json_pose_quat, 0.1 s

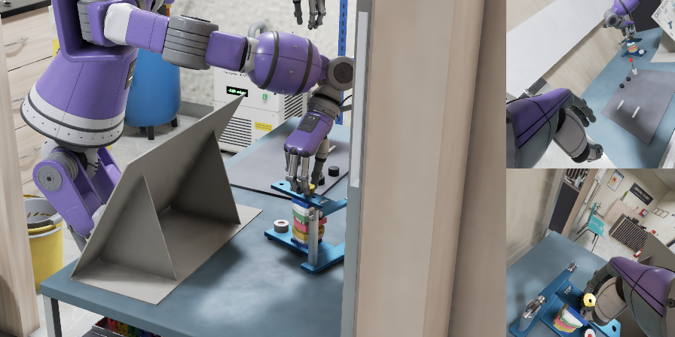R 524 -431 139, -1 -3 -100, -51 -86 3, 19, tips 15 30 124, 24 63 125, 7 64 125, -10 42 58. L 448 266 291, 0 0 -100, -71 71 0, 39, tips 15 -20 124, 24 -73 125, 7 -74 126, -10 -41 66. Base. Camera 647 -1857 798, -15 90 -40, 99 16 0
{"right": {"position": [0.524, -0.431, 0.139], "rotation": [0.013, 0.965, -0.263, 0.001], "gripper": 0.019, "thumb": [0.015, 0.030, 0.124], "index": [0.024, 0.063, 0.125], "middle": [0.007, 0.064, 0.125], "ring": [-0.010, 0.042, 0.058]}, "left": {"position": [0.448, 0.266, 0.291], "rotation": [0.000, -0.383, 0.924, 0.000], "gripper": 0.039, "thumb": [0.015, -0.020, 0.124], "index": [0.024, -0.073, 0.125], "middle": [0.007, -0.074, 0.126], "ring": [-0.010, -0.041, 0.066]}, "base": [0.000, 0.000, 0.000]}

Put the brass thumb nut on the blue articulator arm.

{"right": {"position": [0.523, -0.430, 0.138], "rotation": [0.013, 0.929, -0.371, -0.001], "gripper": 0.004, "thumb": [0.016, 0.043, 0.121], "index": [0.023, 0.059, 0.124], "middle": [0.006, 0.058, 0.123], "ring": [-0.010, 0.043, 0.057]}, "left": {"position": [0.448, 0.265, 0.292], "rotation": [0.001, -0.383, 0.924, 0.000], "index": [0.024, -0.074, 0.125], "middle": [0.006, -0.074, 0.126]}}
